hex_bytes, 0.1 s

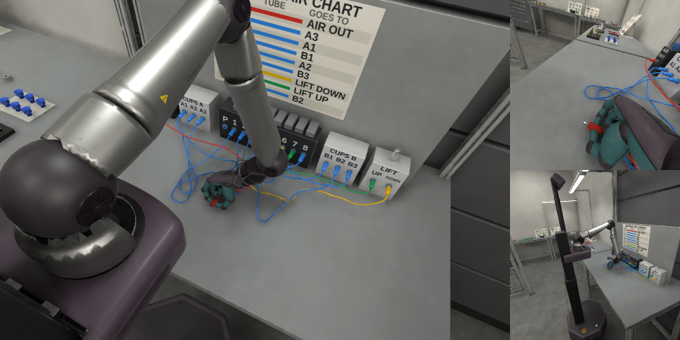R -68 707 466, -23 92 -32, -82 0 58, 0, tips 18 34 106, 19 56 108, 7 44 64, -9 41 57, -22 41 52. Base. Camera 1584, 5 76 65, 100 -7 0

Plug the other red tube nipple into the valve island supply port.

8148357297CF7F7855FFF8017EB80F802810810800800800800800800800800800800800800
